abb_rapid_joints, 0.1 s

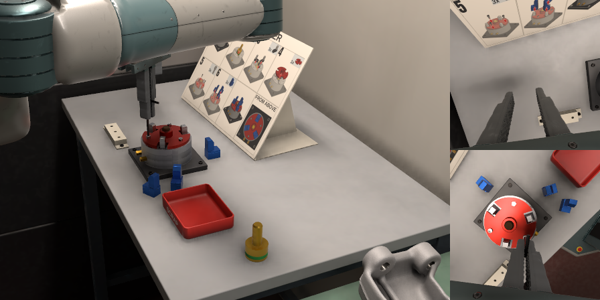R joints 86 -4 -99 95 -95 81 -12, 476 156 140, -1 0 -100, -93 -37 0, 4. L joints 67 52 -67 93 76 -95 -158, 629 379 147, 0 0 -100, -27 -96 0, 39. Torso joints 833. Base. Camera -148 -961 735, 53 70 -48, 80 -60 1
T_ROB_R: MoveAbsJ [86.2,-3.7,-99.5,95.1,-94.6,81.1,-12.1], vmax, fine, tool0;
T_ROB_R: g_MoveTo 4.4;
T_ROB_L: MoveAbsJ [66.9,52.1,-67.2,93.3,76.2,-94.8,-157.6], vmax, fine, tool0;
T_ROB_L: g_MoveTo 39.3;
Set_torso [833.5];
Set_base [0.0,0.0,0.0];

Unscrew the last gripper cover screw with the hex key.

T_ROB_R: MoveAbsJ [86.9,-4.1,-100.3,94.7,-94.0,80.4,-46.3], vmax, fine, tool0;
T_ROB_R: g_MoveTo 0.0;
